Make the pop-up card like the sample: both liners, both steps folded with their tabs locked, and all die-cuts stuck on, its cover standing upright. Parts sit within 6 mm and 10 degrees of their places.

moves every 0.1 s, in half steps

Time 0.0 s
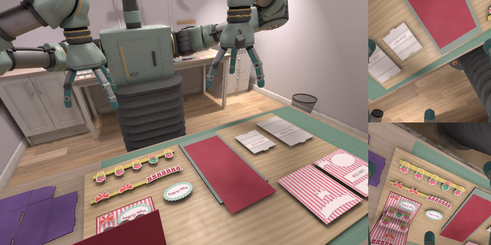C532 R440550370500600500594500535142t500418647i571541647m429541647e376514351 L540546382500600500406500465142t500582647i571459647m429459647e582506435

R498498502 L498498502
R498492502 L498492502
R498478502e500482500 L498478502e499482496
R498460502e500464500 L498458502e499462496
R498444502e500446500 L498442502e499446496
R498438502e500442500 L498436502e497442497
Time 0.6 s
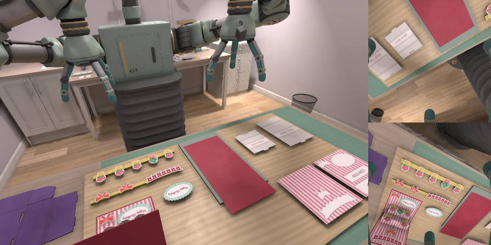C532 R440544370500600500594500535142t500418647i571541647m429541647e376508351 L540540382500600500406500465142t500582647i571459647m429459647e582501435

R498440502e500444500 L498440502e497444497
R500450502e502452500 L498450502e499452496
R500466502e502468498 L498468502e501466496
Re502486498
R498496502
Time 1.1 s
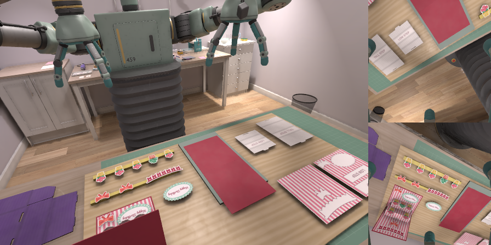C532 R440535370500600500594500535142t500418647i571541647m429541647e377498351 L540530382500600500406500465142t500582647i571459647m429459647e582491435

hold
hold
hold
hold
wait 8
R496498501500498500500t500501500i499500500m501500500 L500500502t500499500i499501500m501501500
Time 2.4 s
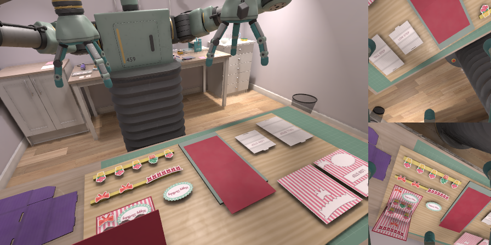C532 R440535370500600500594500535142t500418647i571541647m429541647e376499351 L540531382500600500406500465142t500582647i571459647m429459647e582491435

R487506489500486500500t500509500i492496500m508496500 L511520504500492500500t500491500i492505500m508505500
R475516471500468500500t500512500i490494500m510494500 L526544506500484500500t500488500i490506500m510506500
R459528448500446500500t500511500i491494500m509494500 L545578510500472500500t500489500i490505500m510505500
R445538430500428500500t500507499i491495499m509495499 L558598511500466500500t500492500i490505500m510505500
R437544420500418498500t500506500i491495500m509495500 L556594512500466498500t500494500i490505500m510505500
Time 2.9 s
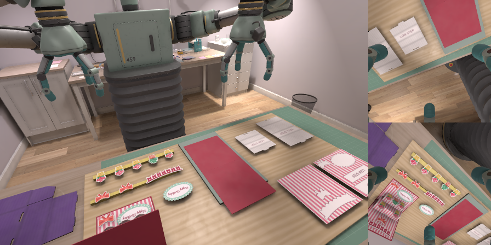C532 R432541360500600501576500565115t500433647i556533647m444533647e367500354 L548545383500600500414500450115t500567647i556467647m444467647e586500439

R432548417500412498500t500505500i491495500m509495500 L543574511498474498500t500495500i491506500m509506500
R431546415498412498500t500506500i490494500m510494500 L524540507498484498500t500495500i491506500m509506500
R435544421498416500500t500507500i490494500m510494500 L509516504t500493500i490506500m510506500
R446536434498430500500t500508500i490494500m510494500 L500500502500498500500t500492500i490506500m510506500
R460528450498446500500t500508500i490494497m510494497 Lt500491500i490506500m510506500
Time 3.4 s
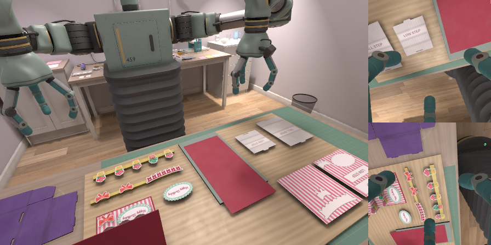C532 R419551343500600501526499597086t500444647i542524647m458524647e352504361 L553552384500600500419500441086t500556647i542476647m458476647e589506443

R477514472498468500500t500508500i490494493m510494493 Lt500492500i490506500m510506500
Rt500508500i490494489m510494489 Lt500492500i489506500m511506500
R500498500t500509499i490494489m510494489 Lt500491500i495503500m505503500
Rt500512493i496498494m504498494 Lt500489500i495503500m505503500
Rt500512490i496498497m504498497 Lt500488500i497502500m503502500
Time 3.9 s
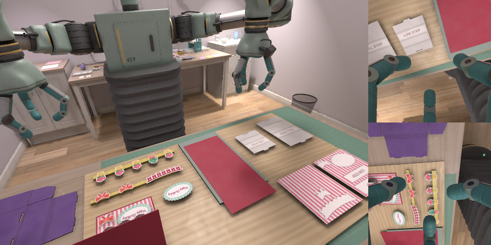C532 R417552340500600500516500599054t500460643i528516634m472516634e350504362 L553552384500600500419500442059t500541647i531482647m469482647e589506443

Rt500512488 Lt500498499i495503499m505503499
Rt500508497i497498498m503498498 Lt500492498i487508496m513508496
R499496504t500505500i490494495m509494495 Lt500498499i498501499m502501499
Rt500498501i500500499m500500499 L498496502t500490498i492504497m508504497
R499494504t500500496i502501501m498502501 Lt500498501i506496502m494496502
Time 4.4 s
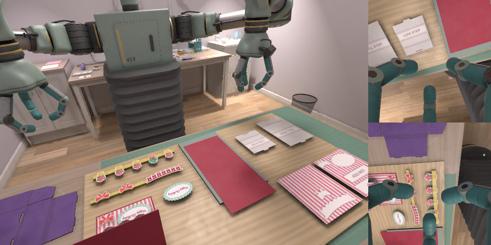C532 R417552340500600500516500599040t500468636i522513631m477513631e350504362 L553552384500600500419500442038t500531645i522487644m478487644e589506443

Rt500501497i505503502m496503502
Rt500502497
Rt500501499
hold
B499501497
B498505489
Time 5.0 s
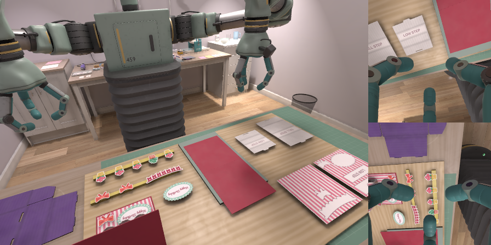C532 R416552341500600500516500599043t500470633i526515632m475515632e350504363 L552552384500600500419500442049t500533647i528484647m472484647e589506443

B496512477
B493518464
B491524452
B489529442
R503496505 B488534434
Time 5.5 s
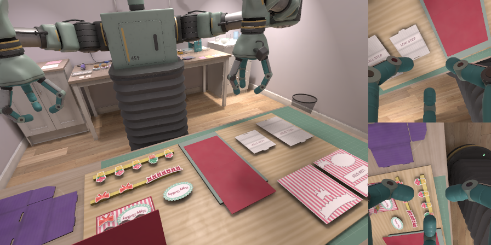C532 R407552353500600500530500595044t500470633i526515632m475515632e345504384 L548552377500600500411500454049t500533647i528484647m472484647e593506431

B487537427
B487539422
B487540419
B487541419
B487540421
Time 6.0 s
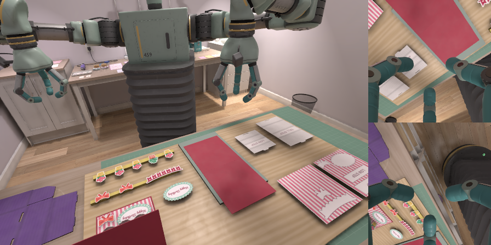C532 R396552382500600500555500583044t500470633i526515632m475515632e344504428 L537552365500600500402500480049t500533647i528484647m472484647e595506404

B487538424
B487535430
B489531438
B490526447
B492521457
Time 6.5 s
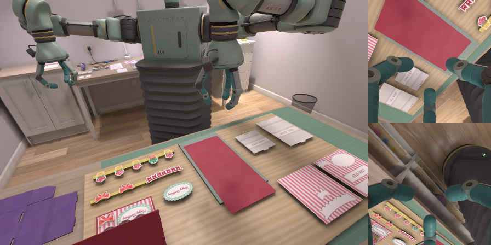C532 R392552408500600500574500568044t500470633i526515632m475515632e353504466 L526552358500600500400500504049t500533647i528484647m472484647e591506382

B494515469
B497509482
hold
hold
hold
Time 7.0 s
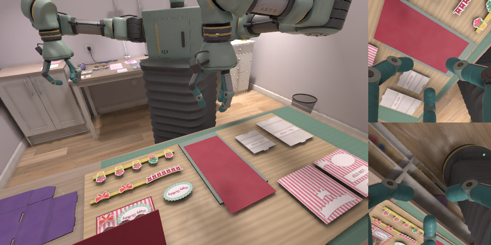C532 R392552414500600500578500563044t500470633i526515632m475515632e357504475 L523552357500600500401500510049t500533647i528484647m472484647e589506377

hold
hold
hold
hold
hold
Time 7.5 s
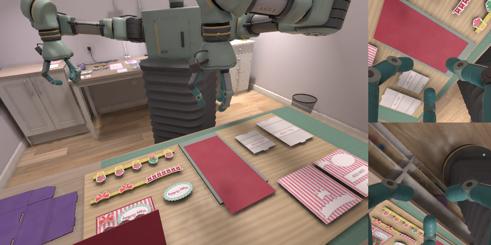C532 R392552415500600500578500563044t500470633i526515632m475515632e357504475 L522552357500600500401500510049t500533647i528484647m472484647e589506377

hold
hold
L511508487496500499500
L522522470493500497500
L539540446488500494500
L551554427484500491500
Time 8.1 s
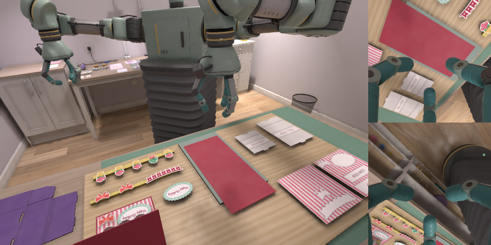C532 R392552415500600500578500563044t500470633i526515632m475515632e357504475 L525556352501600496401502510049t500533647i528484647m472484647e590507378

L560564414479498490500
L565568407477498491500
L566570405477498491500
L568570402477500489500
L566570403477500489500
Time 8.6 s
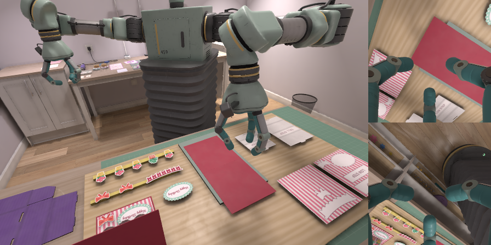C532 R392552414500600500578500563044t500470633i526515632m475515632e357504475 L539571331509598481401510508049t500533647i528484647m472484647e594514379

L565574407477500489500
L553584426482500492500
L537594448487500495500
L518586473
L508568490496500499500
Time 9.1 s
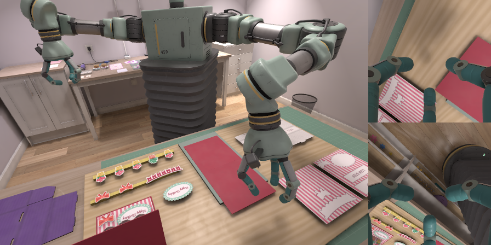C532 R392552414500600500578500563044t500470633i526515632m475515632e357504475 L550590315514594470402517506049t500533647i528484647m472484647e594524379

L500536500
L499514504
hold
hold
hold
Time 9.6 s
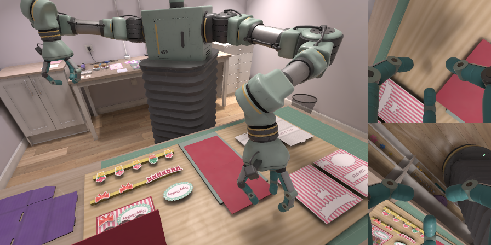C532 R392552415500600500578500563044t500470633i526515632m475515632e357504475 L550595314514594469402517506049t500533647i528484647m472484647e593526379

L500522502
L500544502
L498562502
L498558502
L497544507
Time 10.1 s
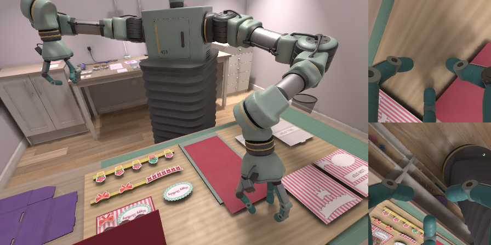C532 R392552414500600500578500563044t500470633i526515632m475515632e357504475 L549605314514594469402517506049t500533647i528484647m472484647e592531379

L498528509
L497514507
hold
hold
Lt500502500m499501500
hold
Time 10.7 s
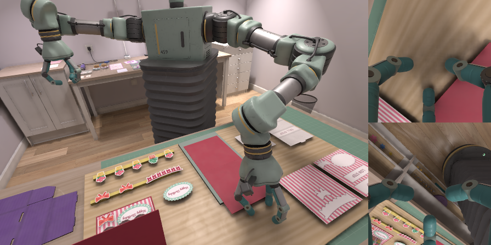C532 R392552415500600500578500563044t500470633i526515632m475515632e357504475 L549608315514594469402517506049t500532646i528484647m472482646e591533379

L501504504m499502500
L499500506t500503501
L498496511
L495496515m498502501
L493496522m498502501
L492496527t500503501
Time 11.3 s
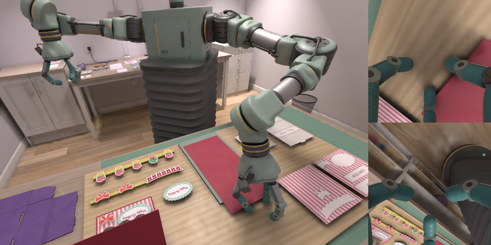C532 R392552414500600500578500563044t500470633i526515632m475515632e357504475 L548607317514594469402517506049t500533647i528484647m472484647e592533379

L490496529
L496494519
L501494506m499500500
L503494497m500499500
Lt500498500
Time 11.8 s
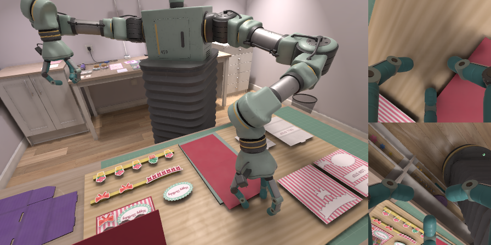C532 R392552414500600500578500563044t500470633i526515632m475515632e357504475 L548607319514594469402517506051t500535647i528484647m471485647e593532380

Lm501499500
hold
hold
L500472502t500495500i496502500m505502500
L505446503500496498500t500495499i495503499m505503499
L523426503507484496500t500488496i487508495m514508495
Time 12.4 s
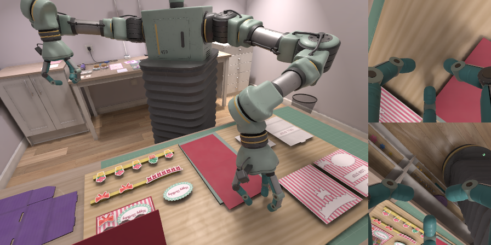C532 R392552414500600500578500563044t500470633i526515632m475515632e357504475 L548602319515594469402518505041t500529646i524486646m475486646e594530380

L549428507517470494500t500496499i497502499m504502499
L580446508529452491500t500501501i502499501m498499501
L601468512534440488500
L609482512538434485500t500503501
L606490513536436486500
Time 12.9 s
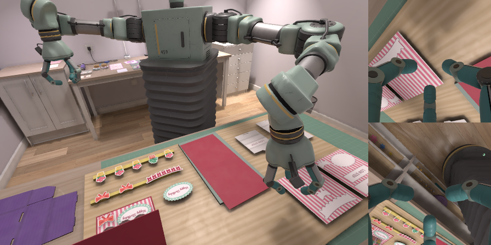C532 R392552414500600500578500563044t500470633i526515632m475515632e357504475 L567593322529596500408528472039t500528647i524486646m476487646e592523378

L578510511526454490500
L547526508515472494500
L518528506
hold
hold
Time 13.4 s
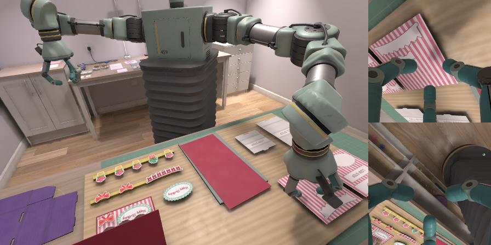C532 R392552414500600500578500563044t500470633i526515632m475515632e357504475 L576597323531594514415534460039t500528647i524486646m476487646e588524376

L500498502
hold
L500500502
L501512504
L503526503502500500500
L505538505
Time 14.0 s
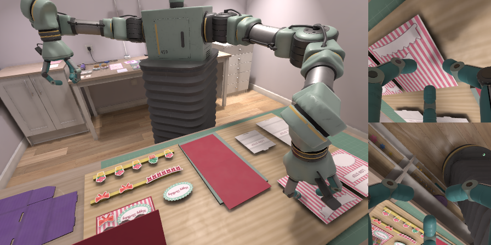C532 R392552414500600500578500563044t500470633i526515632m475515632e357504475 L576599323531594514415535460039t500528647i524486646m476486646e588526376

L505538505500502500500
L503532505
L503522505
L505512505
L508504506
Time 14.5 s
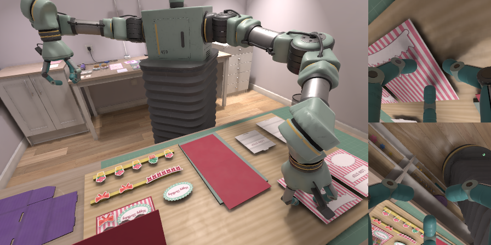C532 R392552414500600500578500563044t500470633i526515632m475515632e357504475 L577606323532594514415535461039t500528647i524486646m476487646e587529376

L510498506
L508496506
hold
L503494503
L501488504
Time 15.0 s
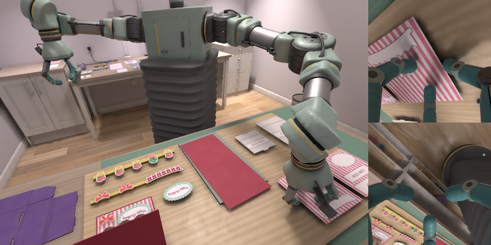C532 R392552414500600500578500563044t500470633i526515632m475515632e357504475 L578606324531594514415535461040t500529647i524486646m476487646e589529377

L503482503
L505478505
L510478508t500499499
L517484512
L522490514t500499500
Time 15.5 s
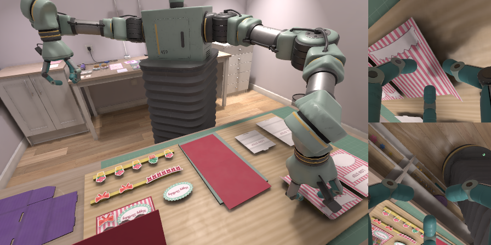C532 R392552414500600500578500563044t500470633i526515632m475515632e357504475 L580603325531594514415534461039t500528646i524486646m476487646e591527378

L517496511
L510496506
hold
hold
L501498504t500496500i497502500m503502500
